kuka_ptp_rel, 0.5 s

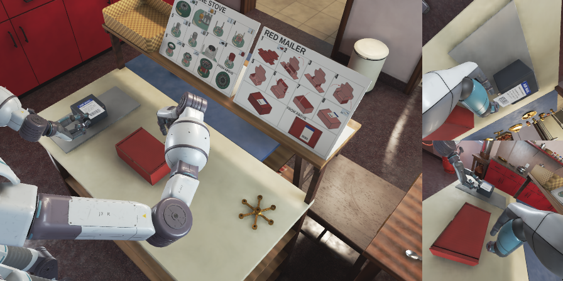R joints 64 32 -57 83 88 -72 -45, 696 -63 160, -10 2 -99, 12 99 0, 7, tips 21 38 153, 24 78 155, 9 54 93. L joints 55 68 -95 124 -13 -56 -82, 541 314 90, 100 -3 -7, 7 -1 100, 10, tips 22 -36 153, 23 -79 155, 8 -54 92. Torso joints 546. Base. Camera 85 -883 1302, 47 45 -76, 69 -73 0

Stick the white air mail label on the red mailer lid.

R: PTP_REL {A1 0.00, A2 -0.02, A3 0.00, A4 -0.06, A5 0.01, A6 -0.01, A7 -0.04}
R: GRIP(7.5)
L: PTP_REL {A1 1.08, A2 -1.37, A3 0.80, A4 -2.42, A5 2.12, A6 1.31, A7 -1.21}
L: GRIP(2.2)
L: SET_thumb({thumb_x 0.4, thumb_y -6.1, thumb_z -0.5})
L: SET_index({index_x 0.8, index_y 5.4, index_z 0.2})
L: SET_middle({middle_x 0.3, middle_y 0.1, middle_z 0.7})
